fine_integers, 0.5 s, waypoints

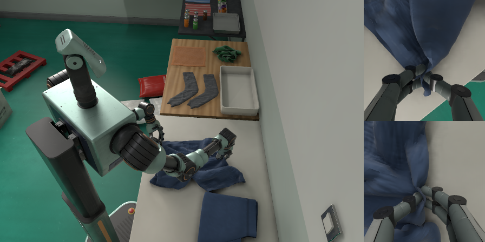R 600 -255 41, 17 7 -98, 94 -32 14, 0, tips 0 -11 145, 12 2 146, -12 2 147. L 424 94 33, 0 -36 -93, -100 0 0, 0, tips 0 6 145, 12 -5 148, -12 -7 143. Base. Camera -219 -691 1336, 49 46 -74, 69 -72 1
60020,-25492,4071,24970,18093,2787,0,0,-1061,14477,1152,243,14630,-1151,232,14653,42421,9360,3283,20250,-20198,3759,0,0,593,14517,1151,-500,14802,-1152,-672,14330,0,0,0

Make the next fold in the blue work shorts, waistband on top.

60751,-26415,4306,24969,18096,2786,0,0,1860,12699,1152,-2066,13223,-1151,-2159,13242,42419,9374,3285,20250,-20196,3759,0,0,-2369,12500,1152,2230,13149,-1152,956,13506,0,-4,2
